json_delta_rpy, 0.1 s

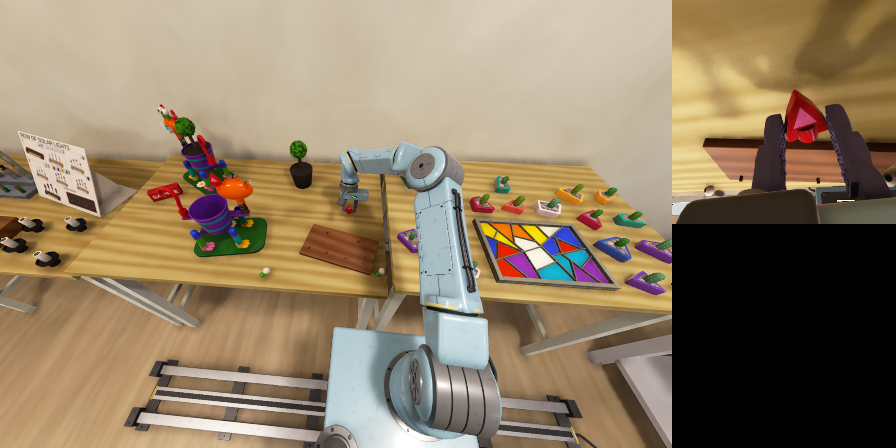R 625 212 45, -21 7 -97, 0 -100 -7, 30. Base. Camera 16 192 694, 63 6 -78, 10 -100 0

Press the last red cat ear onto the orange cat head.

{"arm": {"grip": 0.28}}
